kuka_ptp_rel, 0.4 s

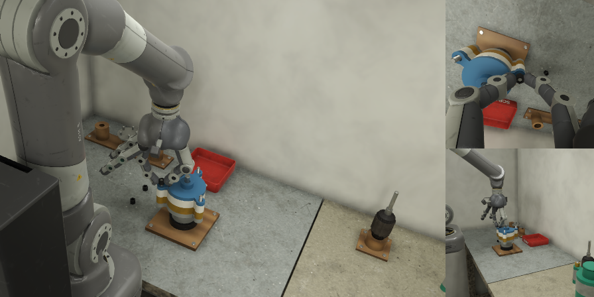R joints -7 -10 -8 137 -19 63 -122, 370 -5 150, 0 0 -100, -26 96 0, 10, tips 0 -18 172, 30 126 156, 0 16 181, -30 126 156. Torso joints 654. Camera -376 -415 853, 77 28 -58, 41 -90 11

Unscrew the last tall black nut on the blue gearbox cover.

PTP_REL {A1 -3.51, A2 -0.23, A3 -3.10, A4 -0.27, A5 -0.92, A6 0.64, A7 -30.10}
GRIP(0.0)
SET_thumb({thumb_x 0.0, thumb_y 7.0, thumb_z 6.5})
SET_middle({middle_x 0.0, middle_y 3.6, middle_z -2.3})
